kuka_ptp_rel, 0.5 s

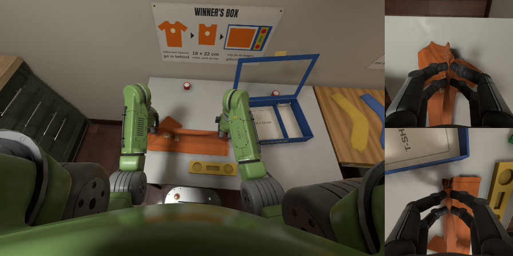R joints -12 -34 76 60 133 130 -35, 421 -124 82, -2 0 -100, -100 1 2, 0, tips 18 -9 143, 18 7 143, -18 8 143, -18 -8 143. L joints 4 -29 64 72 126 139 -58, 422 222 83, -2 0 -100, 100 -1 -2, 0, tips 18 9 144, 18 -7 142, -18 -8 143, -18 8 143. Torso joints 756. Base. Camera 94 5 782, 44 3 -90, 7 -100 0

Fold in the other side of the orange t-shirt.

R: PTP_REL {A1 -0.68, A2 -8.33, A3 8.51, A4 2.13, A5 -5.23, A6 8.51, A7 -5.00}
L: PTP_REL {A1 0.35, A2 -9.12, A3 10.70, A4 0.25, A5 -7.24, A6 9.05, A7 -7.43}
